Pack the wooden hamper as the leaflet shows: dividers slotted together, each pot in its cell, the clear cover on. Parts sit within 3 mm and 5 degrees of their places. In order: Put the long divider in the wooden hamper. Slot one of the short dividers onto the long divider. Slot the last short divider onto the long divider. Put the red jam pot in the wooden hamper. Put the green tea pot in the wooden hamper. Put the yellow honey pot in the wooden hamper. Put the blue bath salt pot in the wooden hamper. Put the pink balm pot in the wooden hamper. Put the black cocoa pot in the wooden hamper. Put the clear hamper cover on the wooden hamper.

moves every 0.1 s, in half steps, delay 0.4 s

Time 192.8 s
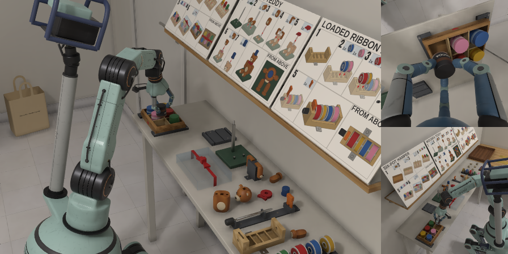C528 R470727725511596527535471589037t500473646i523513646m477513646e441646627

hold
hold
R502512499503500500500
R500526497
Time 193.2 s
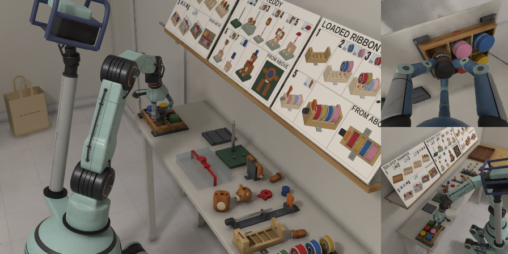C528 R469733727510596527534471590037t500473646i523513646m477513646e442648630

R499534498501500502500
R500536500
R502532499
R500522500
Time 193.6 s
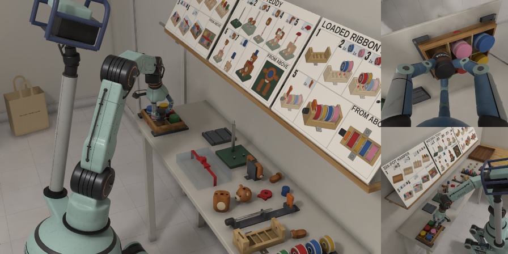C528 R469734727510596527534471589037t500473646i523513646m477513646e442647630

R499512498
hold
hold
hold
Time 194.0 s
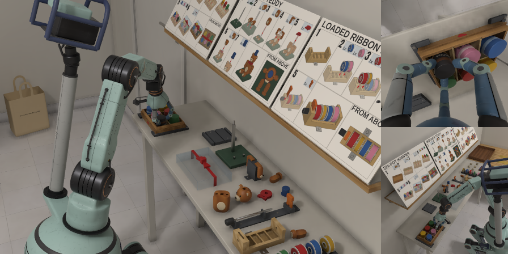C528 R469741726510596528534470589037t500473646i523513646m477513646e442648631

Rt500507498i492495497m508495497
Rt500499500i499500500m501500500
Rt500498500i502501500m498501500
Rt500497500i502501500m498501500
hold
Rt500499500
R500492500
R498476497
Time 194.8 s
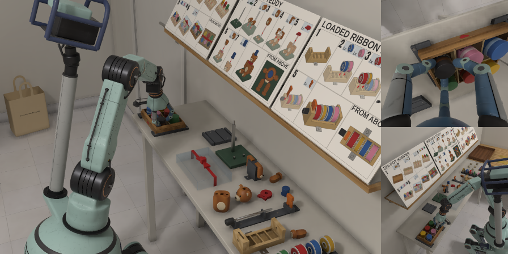C528 R469743726510596528534470589041t500471646i525514647m475514646e443649632

R500464490
R505462484500504500500i501501500
R516468468500510500500t500499500m499501500
R528480444499516498500
R540488423500520497500
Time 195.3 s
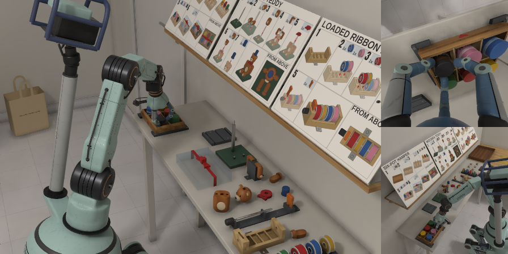C528 R469741726510596528534470589043t500470646i525514647m475515646e442648631

R547492413500524500500
R549494409498526501500
R551494407498526501500
R551494405498526501500
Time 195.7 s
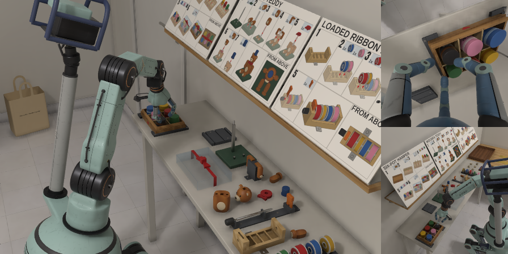C528 R474734716513595527542470586045t500469646i526515647m474515646e440644620

R549496409498526501500
R551496407497526500500
R552496409497526500500
R552498409499526498500
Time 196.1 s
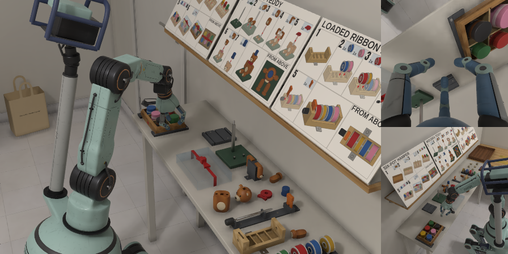C528 R483732698516595525556470577045t500469646i526515647m474515646e436642610

R549498409499528498500
R549496409498528497500
R551498407499526496500
R547500413501524494500
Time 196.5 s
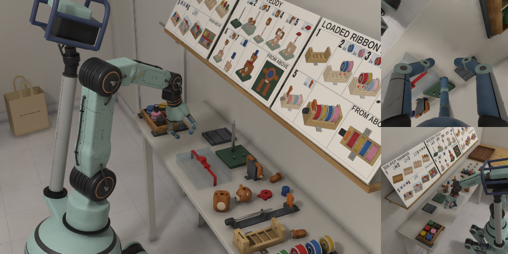C528 R496731675521596521572471563045t500469646i526515647m474515646e428640602

R543502423500522493500
R533506443500518493500
R521514464501512494500
R512514479499506496500
